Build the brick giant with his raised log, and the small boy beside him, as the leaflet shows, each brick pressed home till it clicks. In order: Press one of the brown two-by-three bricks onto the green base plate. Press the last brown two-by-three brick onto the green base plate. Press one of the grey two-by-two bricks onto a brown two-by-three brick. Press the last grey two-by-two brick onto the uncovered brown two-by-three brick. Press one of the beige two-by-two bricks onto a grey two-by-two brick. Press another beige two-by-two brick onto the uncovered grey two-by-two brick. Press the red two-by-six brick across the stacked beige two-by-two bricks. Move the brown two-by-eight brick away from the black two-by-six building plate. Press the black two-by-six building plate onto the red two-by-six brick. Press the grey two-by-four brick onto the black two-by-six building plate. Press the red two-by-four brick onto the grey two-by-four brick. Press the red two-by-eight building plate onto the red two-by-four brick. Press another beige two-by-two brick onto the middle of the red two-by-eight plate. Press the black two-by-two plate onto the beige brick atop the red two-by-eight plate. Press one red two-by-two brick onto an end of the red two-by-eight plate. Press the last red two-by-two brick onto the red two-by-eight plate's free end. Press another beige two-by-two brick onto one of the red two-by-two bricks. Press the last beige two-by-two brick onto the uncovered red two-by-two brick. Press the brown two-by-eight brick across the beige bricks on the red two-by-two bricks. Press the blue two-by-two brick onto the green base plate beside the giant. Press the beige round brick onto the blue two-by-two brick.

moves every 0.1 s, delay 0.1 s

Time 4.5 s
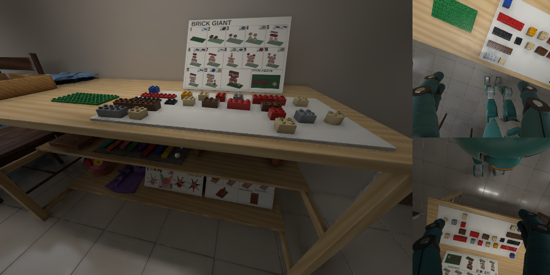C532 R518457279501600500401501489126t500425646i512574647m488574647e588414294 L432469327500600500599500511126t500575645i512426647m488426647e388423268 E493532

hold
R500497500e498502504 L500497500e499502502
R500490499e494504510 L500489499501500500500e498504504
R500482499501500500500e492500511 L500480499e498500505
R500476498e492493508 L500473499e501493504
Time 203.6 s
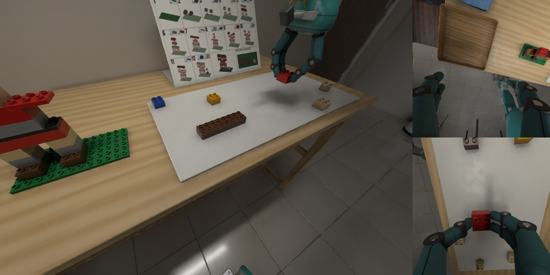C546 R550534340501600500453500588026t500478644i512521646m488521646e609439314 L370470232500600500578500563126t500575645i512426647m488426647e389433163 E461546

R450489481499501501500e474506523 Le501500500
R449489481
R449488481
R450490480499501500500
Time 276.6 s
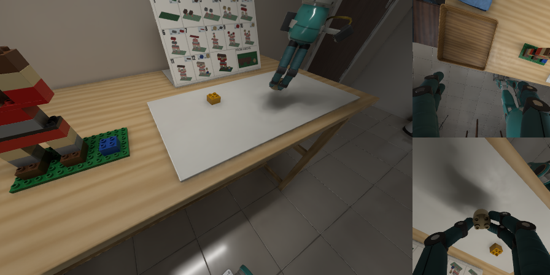C546 R545539339488599503473499404022t500479645i512520646m488516646e607441316 L370469232500600500578500563126t500575645i512426647m488426647e389433163 E461546

R453499480499481500500e472511524
R453500480499482500500e467510525
R453499480500482501500
R453499480500482501500
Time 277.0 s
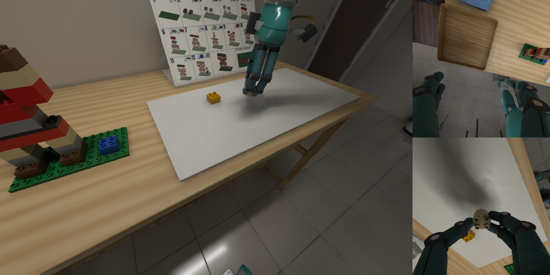C546 R527539331489599499498499400022t500479645i512520646m488516646e597444324 L370469232500600500578500563126t500575645i512426647m488426647e389433163 E461546

R453500479500482500500
R453499480500482500500
R453499480500482500500
R453499480500485500500e450508512
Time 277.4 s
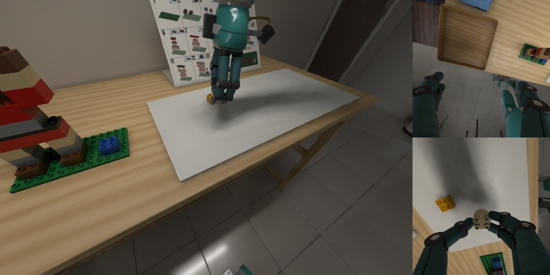C546 R506539322489599496525499403022t500479645i512520646m488516646e580450333 L370469232500600500578500563126t500575645i512426647m488426647e389433163 E461546

R453499479500488500500e449506509
R453499479500493501500e450507505
R454500479
R453498480
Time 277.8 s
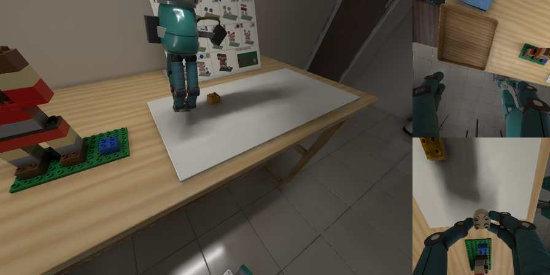C546 R485538313490599494542498409022t500479645i512520646m488516646e557454337 L370470232500600500578500563126t500575645i512426647m488426647e389433163 E461546

R453500480
R454502480
R455504479e453507488
R462507482
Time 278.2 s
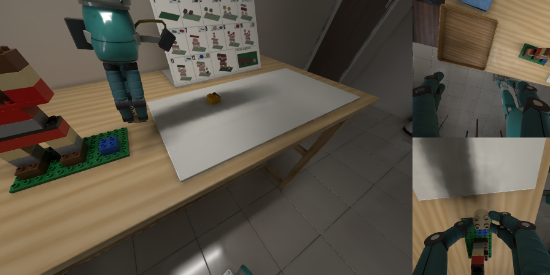C546 R465539304490599494542499409022t500479645i512520646m488516646e536458335 L370469232500600500578500563126t500575645i512426647m488426647e389433163 E461546

R471509486
R482511491t500518493i500482493
R490510496
R496507499
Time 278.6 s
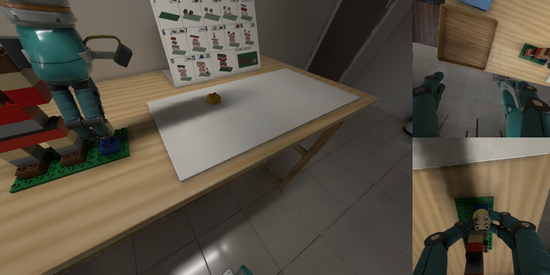C546 R452542298490599494542499409022t500479645i512520646m488516646e522462330 L370470232500600500578500563126t500575645i512426647m488426647e389433163 E461546

R499503499
hold
hold
R500504500500501498500
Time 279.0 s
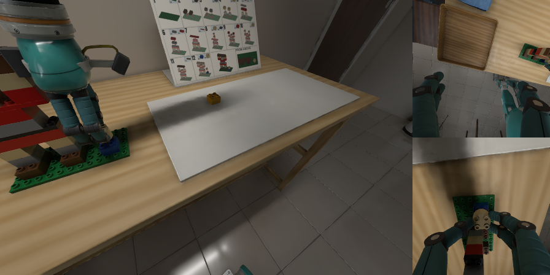C546 R450544298489599494542499409022t500479645i512520646m488516646e521463330 L370469232500600500578500563126t500575645i512426647m488426647e389433163 E461546

R499508500500502496500
R499508500
R500506500
R500504500500500499500
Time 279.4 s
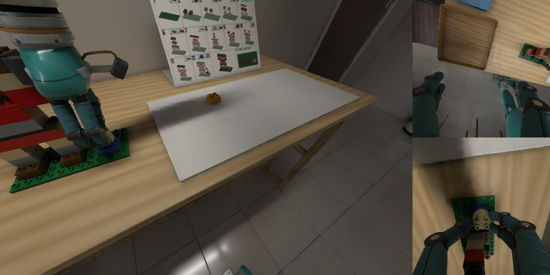C546 R450547298493600494541497409022t500479645i512520646m488516646e519464329 L370469232500600500578500563126t500575645i512426647m488426647e389433163 E461546

hold
Rt500520492i500481493m500486495
Rt500522491i500479492m500484494
Rt500525489i500477491m500482493
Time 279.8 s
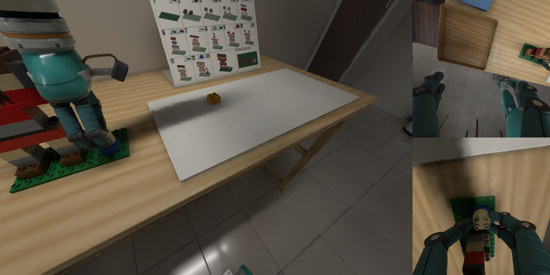C546 R450548298493600494541497409022t500479645i512520646m488516646e518465328 L370469232500600500578500563126t500575645i512426647m488426647e389433163 E461546

Rt500526488i500476490m500481492
hold
R501504500
R501507500
R501509500
R502509500
R502507500
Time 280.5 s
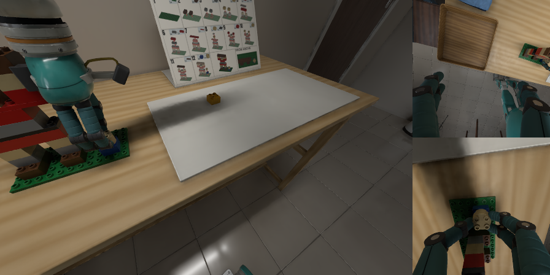C546 R450549298493600494541497409021t500480644i512520646m488516645e518466328 L370470232500600500578500563126t500575645i512426647m488426647e389433163 E461546

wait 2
R501503500t500513495i500487496m500491497
R501500500t500501500i500499500m500499500
R500499500t500499500i500501500m500501500
R500498501t500498500i500503500m500503500
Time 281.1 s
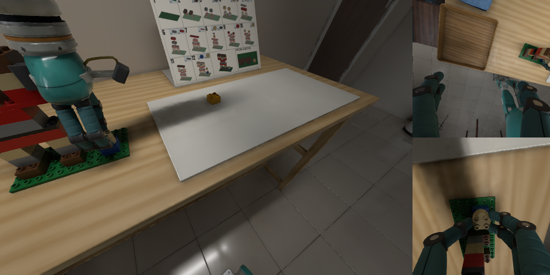C546 R450548297493600494541497409024t500478645i512521646m488517646e518466328 L370470232500600500578500563126t500575645i512426647m488426647e389433163 E461546

R501490501t500497500i500503500m500503500
R503481502t500492500i500508500m500511500
R512477505501500499500t500483500i500516500m500522500e511481506
R523476509t500477500i500522500m500527500e520478509
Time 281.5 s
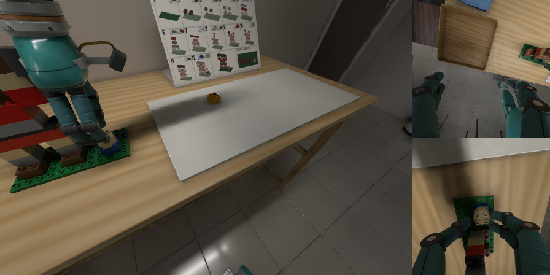C546 R453542299494600495541497409043t500469645i512529646m488528646e521461330 L370469232500600500578500563126t500575645i512426647m488426647e389433163 E461546

R532473512501500498500t500474500i500526500m500527500
R538470511t500475500i500527500m500526500
R538465507501500498500t500473500i500528500m500526500
R536462504501500498500t500483501i500516501m500520500
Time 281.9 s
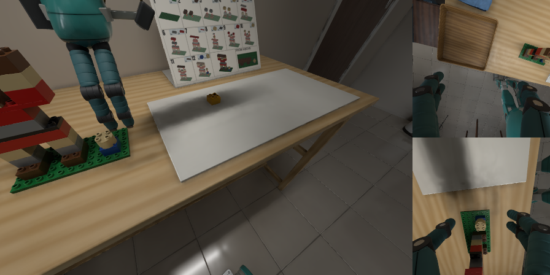C546 R468528303496600496541498409110t500436646i512563647m488563647e536451334 L370470232500600500578500563126t500575645i512426647m488426647e389433163 E461546

R534460504501500498500i500511499
R534461504501500498500t500495499
R534460504501500498500t500497499e534473498
R534461504501500498500e534473495
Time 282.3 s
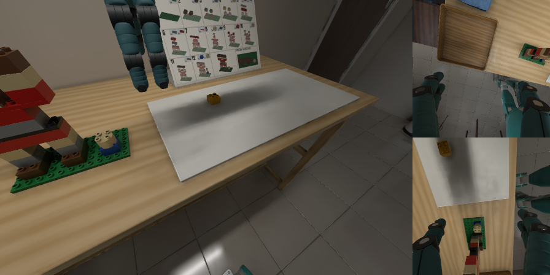C546 R483510305498600499540500409126t500425646i512573647m488574647e552439335 L370469232500600500578500563126t500575645i512426647m488426647e389433163 E461546

R529466503501500498500
R523472502500500498500
R517481501500500498500
R511487501
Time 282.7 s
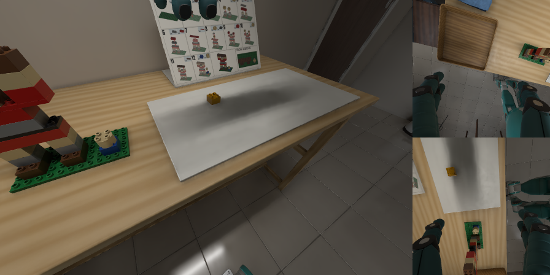C546 R493499306499600500540500409126t500424645i512573646m488574647e561433333 L370469232500600500578500563126t500575645i512426647m488426647e389433163 E461546

R506493501
hold
hold
hold
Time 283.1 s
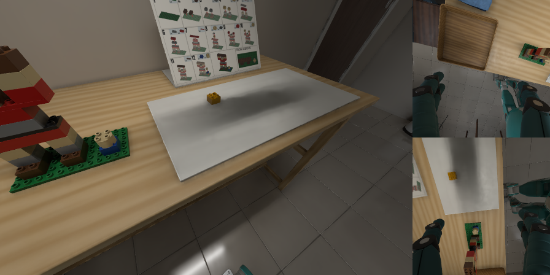C546 R496496306500600500540500408126t500424645i512573646m488574647e565432332 L370469232500600500578500563126t500575645i512426647m488426647e389433163 E461546

hold
hold
hold
hold
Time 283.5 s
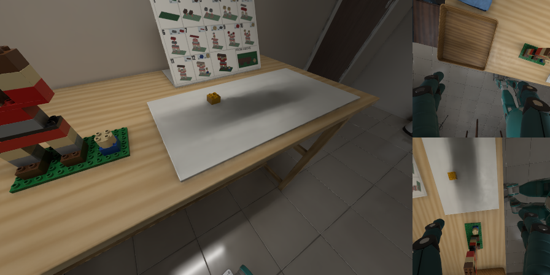C546 R496496306500600500540500408126t500424645i512573646m488574647e565432332 L370469232500600500578500563126t500575645i512426647m488426647e389433163 E461546

hold
hold
hold
hold
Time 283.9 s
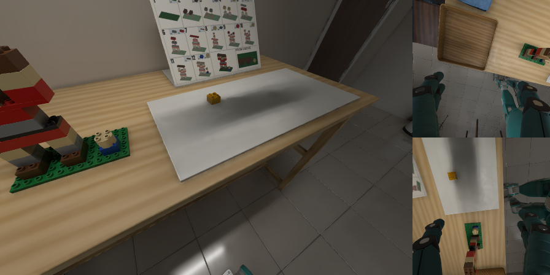C546 R496496306500600500540500408126t500424645i512573646m488574647e565432332 L370469232500600500578500563126t500575645i512426647m488426647e389433163 E461546

done
